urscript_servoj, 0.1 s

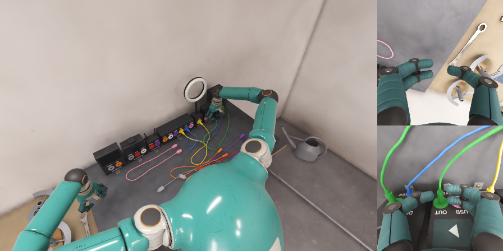R joints 95 84 -86 86 96 -66 -67, 559 -428 51, 14 -2 -99, 0 100 -2, 21, tips 0 -20 129, 12 18 130, -12 19 130. L joints 104 112 -83 129 97 -77 -25, 379 396 146, 11 6 -99, -42 91 1, 24, tips 0 21 130, 12 -20 131, -12 -20 131. Torso joints 426. Base. Camera -185 217 994, 60 -35 -72, -56 -83 -6
servoj([1.6503, 1.4598, -1.5058, 1.4928, 1.6721, -1.1478, -1.1713]) # right
rq_move(212) # right
set_thumb([0.000, -0.020, 0.129]) # right
set_index([0.012, 0.018, 0.130]) # right
set_middle([-0.012, 0.019, 0.130]) # right
servoj([1.8081, 1.9584, -1.4567, 2.2501, 1.6856, -1.3438, -0.4431]) # left
rq_move(207) # left
set_thumb([0.000, 0.021, 0.130]) # left
set_index([0.012, -0.020, 0.131]) # left
set_middle([-0.012, -0.020, 0.131]) # left
set_torso([0.426])
set_base([0.000, 0.000, 0.0000])

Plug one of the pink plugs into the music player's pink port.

servoj([1.6993, 1.5163, -1.5073, 1.5553, 1.6938, -1.1940, -1.1599]) # right
rq_move(214) # right
set_thumb([0.000, -0.020, 0.128]) # right
set_index([0.012, 0.019, 0.130]) # right
servoj([1.8032, 1.9518, -1.4619, 2.2458, 1.6815, -1.3397, -0.4422]) # left
rq_move(205) # left
set_torso([0.428])
set_base([0.000, 0.000, -0.0002])
